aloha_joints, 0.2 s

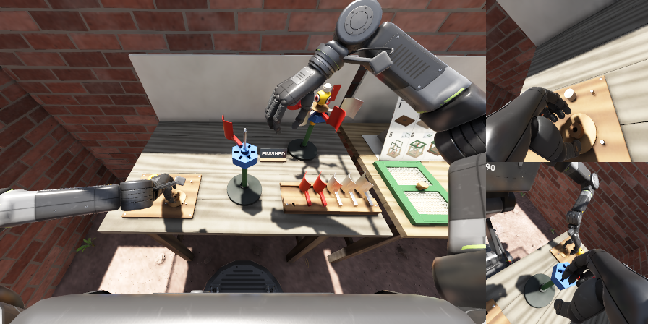R joints 92 40 -69 91 123 -89 -49, 416 -116 346, -2 1 -100, -29 96 2, 35, tips 15 22 124, 21 72 126, 4 72 125, -13 72 122, -28 74 109. L joints 76 67 -110 130 23 -68 105, 378 269 55, 3 -9 -100, -94 -33 0, 46, tips 15 -16 124, 21 -77 125, 4 -77 126, -12 -78 122, -28 -80 109. Torso joints 376. Base. Head 0 50. Camera 70 -1 613, 64 0 -77, 0 -100 0
[1.333, 1.178, -1.925, 2.263, 0.406, -1.181, 1.825, 0.48, 0.015, -0.016, 0.124, 0.021, -0.077, 0.125, 0.004, -0.077, 0.126, -0.012, -0.078, 0.122, -0.028, -0.080, 0.109, 1.612, 0.698, -1.208, 1.582, 2.151, -1.556, -0.863, 0.36, 0.015, 0.022, 0.124, 0.021, 0.072, 0.126, 0.004, 0.072, 0.125, -0.013, 0.072, 0.122, -0.028, 0.074, 0.109, 0.376, 0.000, 0.000, 0.000, 0.000, 0.871]

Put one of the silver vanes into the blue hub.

[1.333, 1.177, -1.925, 2.261, 0.407, -1.181, 1.824, 0.48, 0.015, -0.016, 0.124, 0.021, -0.078, 0.125, 0.003, -0.077, 0.125, -0.012, -0.078, 0.122, -0.028, -0.080, 0.109, 1.547, 0.948, -1.180, 1.767, 2.113, -1.494, -0.782, 0.36, 0.015, 0.022, 0.124, 0.021, 0.072, 0.125, 0.004, 0.072, 0.125, -0.013, 0.072, 0.122, -0.028, 0.074, 0.109, 0.375, 0.000, 0.000, 0.000, 0.000, 0.870]
